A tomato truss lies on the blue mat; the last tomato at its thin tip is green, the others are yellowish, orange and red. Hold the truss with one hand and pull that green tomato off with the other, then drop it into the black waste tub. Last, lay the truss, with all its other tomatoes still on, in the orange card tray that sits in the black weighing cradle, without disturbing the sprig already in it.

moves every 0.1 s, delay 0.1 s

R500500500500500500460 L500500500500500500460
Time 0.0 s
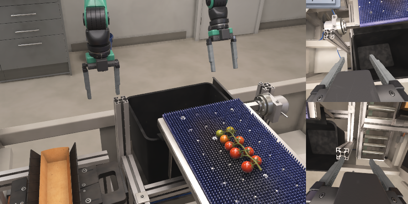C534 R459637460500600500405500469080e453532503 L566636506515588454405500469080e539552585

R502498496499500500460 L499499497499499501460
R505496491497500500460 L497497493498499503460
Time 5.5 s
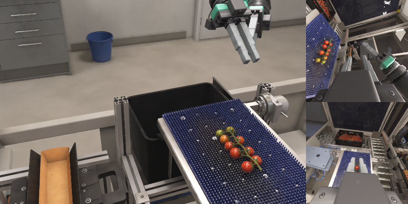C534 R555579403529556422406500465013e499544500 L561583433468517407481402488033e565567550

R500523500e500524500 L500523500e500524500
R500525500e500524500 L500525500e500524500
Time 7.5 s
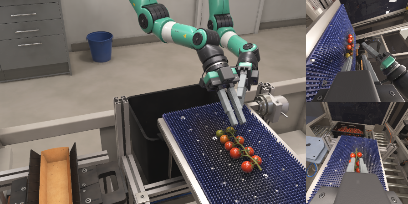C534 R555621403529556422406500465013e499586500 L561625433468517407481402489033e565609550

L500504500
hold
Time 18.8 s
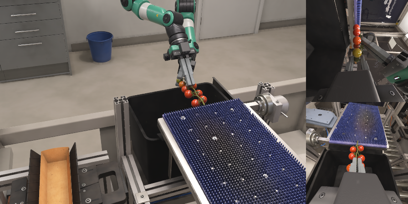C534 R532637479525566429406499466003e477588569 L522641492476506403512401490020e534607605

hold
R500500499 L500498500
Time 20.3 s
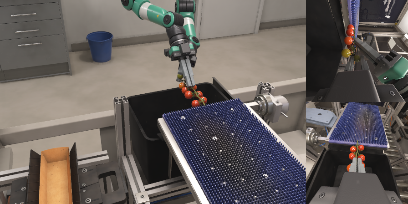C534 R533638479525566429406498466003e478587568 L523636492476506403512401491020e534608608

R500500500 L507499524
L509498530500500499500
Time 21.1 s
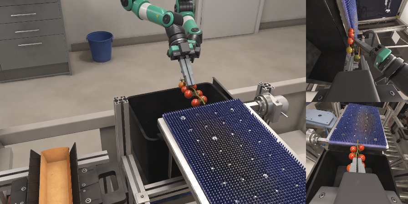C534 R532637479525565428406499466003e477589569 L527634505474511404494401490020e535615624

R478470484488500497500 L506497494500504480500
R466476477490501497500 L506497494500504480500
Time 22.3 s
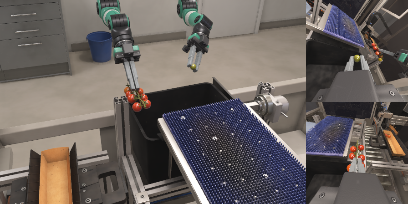C534 R483627454526555421405499468003e451595561 L535630498477533408425434495020e538612615

R438502493 L507497494500504480500
R440506497498501499500 L507496494500504479500
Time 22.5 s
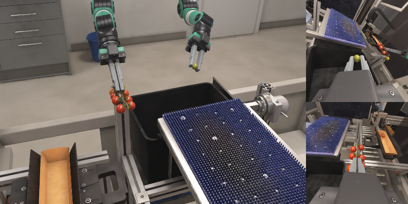C534 R471627451525555420405498469003e446595560 L536630497479536409417444496020e538611613

R445510500 L507496494500504480500
R451512502 L507496494500503480500
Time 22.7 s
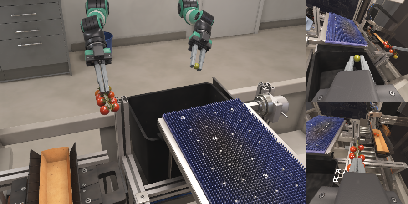C534 R460628450525554419405498470003e441596560 L537629496482539410411455499020e538610612

R464510503 L507497494500503482500
R475508503 L506497495500503484500
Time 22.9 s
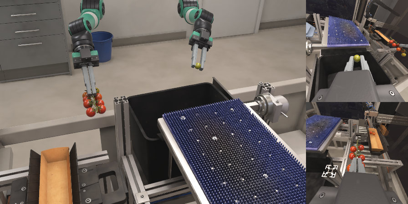C534 R451630450525553419405499470003e436596561 L539628495485542410406467501020e538609610

R487504501 L504498496500502489500
L503498497500502492525
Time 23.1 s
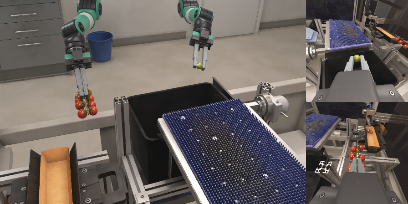C534 R445631450525553419405499470003e433597561 L540628494488543411403478503020e538609609

R499500500
hold
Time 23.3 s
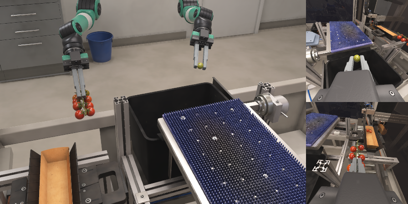C534 R444632450525553419405499470003e433597561 L540627493489544411402483504020e538608608

hold
hold
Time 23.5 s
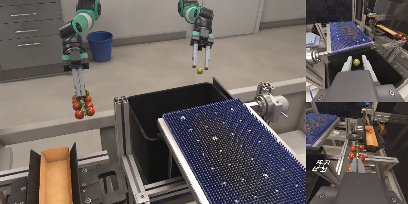C534 R444632450525553419405499470003e433597561 L541627493489544411401485504045e538608608

hold
hold
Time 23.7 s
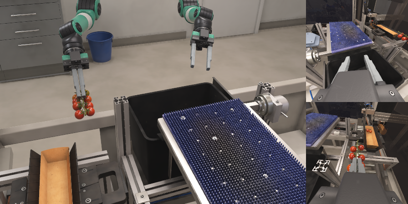C534 R444632450525553419405499470003e433597561 L541627493489544411401485504045e538608608

hold
hold
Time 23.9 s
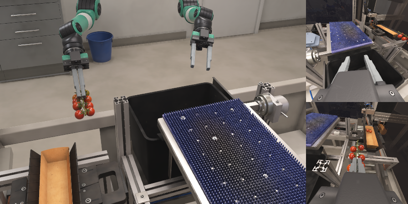C534 R444632450525553419405499470003e433597561 L541627493489544411401484504045e538608608

hold
B503499500
B511496500
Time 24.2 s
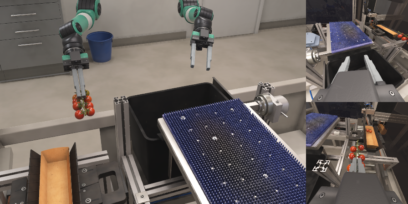C534 R444632450525553419405499470003e433597561 L541627493489544411401484504045e538608608

B523491500
B535486500
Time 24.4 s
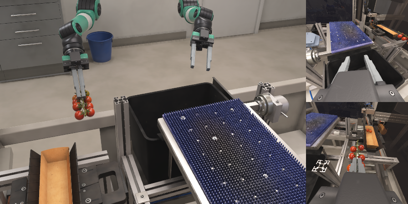C534 R444632449525553419405499470003e433597559 L541628492489545411401484504045e538608606

B545482500
B552479500
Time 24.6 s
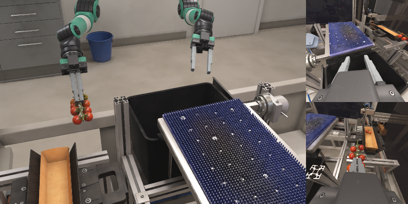C534 R443632439525553419405499470003e432597547 L540627482489544411401484504045e537608594

B558477500
B561476500
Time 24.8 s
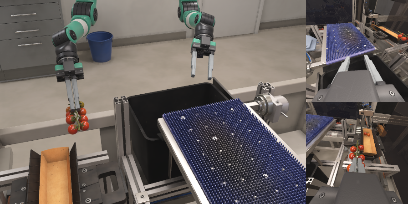C534 R443632430525553419405499470003e432597540 L540627473489544411401484504045e537608587

B561475500
B559476500
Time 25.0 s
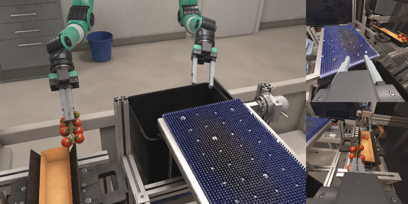C534 R442632416525553419405499470003e431597527 L539627459489544411401484504045e536608573

B554478500
B547481500
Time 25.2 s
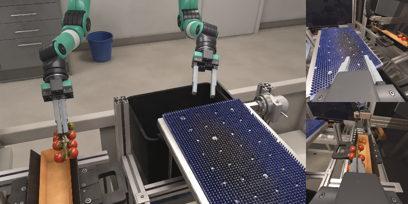C534 R441632402525553419405499470003e430597513 L538627445489544411401484504045e535608560

B539485500
B528489500
